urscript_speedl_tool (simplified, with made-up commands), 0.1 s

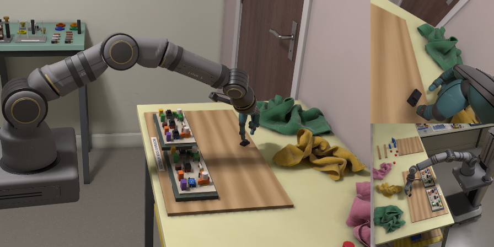R 211 626 1278, 0 100 0, 66 0 75, 20, tips 13 17 104, 12 62 105, 5 36 62. Base. Camera 676, 2 43 90, 100 -4 0

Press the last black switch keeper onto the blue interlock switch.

speedl(in_tool([0.034, 0.013, 0.050, 0.00, 0.00, -0.07]), a=5)
rq_move(214)
set_thumb([0.000, 0.000, -0.010])
set_index([0.000, 0.000, 0.000])
set_middle([0.000, 0.000, 0.000])
set_base([0.000, 0.000, 0.00])
